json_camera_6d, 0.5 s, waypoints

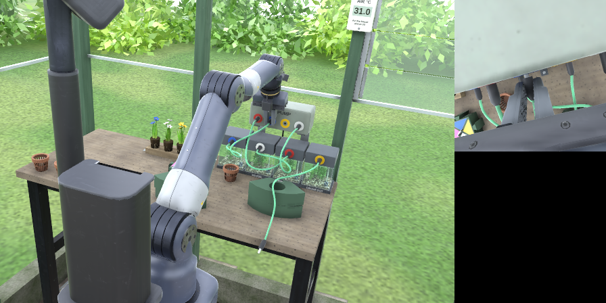R 150 -108 1507, 6 72 69, 93 21 -30, 12. Base. Camera 746, 7 -91 -41
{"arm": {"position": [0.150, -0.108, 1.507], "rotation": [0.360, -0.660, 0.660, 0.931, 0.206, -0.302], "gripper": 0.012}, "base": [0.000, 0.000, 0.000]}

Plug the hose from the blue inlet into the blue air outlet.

{"arm": {"position": [0.157, -0.116, 1.523], "rotation": [0.357, -0.685, 0.635, 0.931, 0.204, -0.304], "gripper": 0.000}, "base": [-0.001, 0.000, 0.000]}
